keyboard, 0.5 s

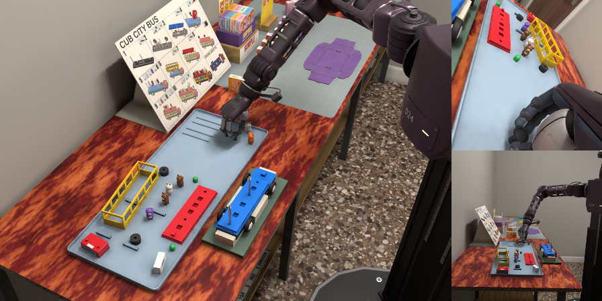R 30 937 1146, 1 100 1, -85 1 -53, 16, tips 12 24 105, 21 53 106, 6 53 106, -8 34 52, -18 33 47. Base. Camera 987, 0 66 75, 100 0 0

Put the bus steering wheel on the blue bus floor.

> d21 r24 s76 e5 x15 thumb 1 1 0 index 1 -1 0 middle -1 -1 0 ring 0 1 -1
